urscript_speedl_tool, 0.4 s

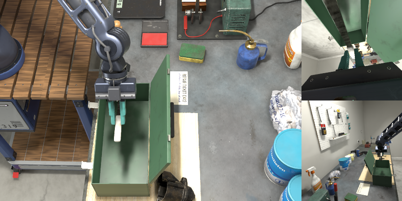R -147 1024 559, -1 81 -59, 100 0 -2, 17. Camera 1277, -4 85 52, 100 5 0

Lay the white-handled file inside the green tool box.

speedl(in_tool([0.133, -0.003, 0.184, 0.00, 0.00, 0.00]), a=5)
rq_move(254)
